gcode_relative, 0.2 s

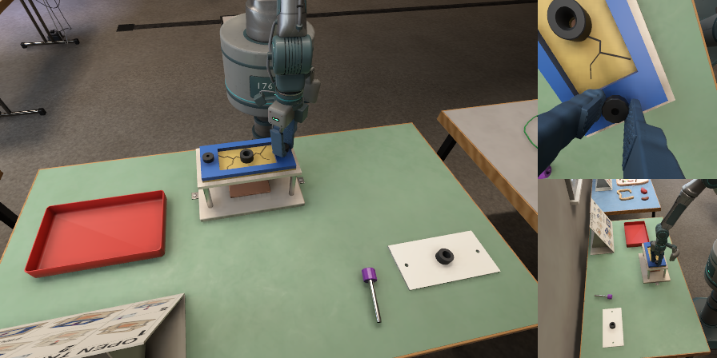R 506 18 157, 1 2 -100, -81 58 0, 28. Base. Camera 1069 -74 695, -64 5 -77, 7 100 1

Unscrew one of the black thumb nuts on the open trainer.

G91 G1 X-1.2 Y-5.4 Z0.1 A-0.3 B-0.4 C23.9 S0.0
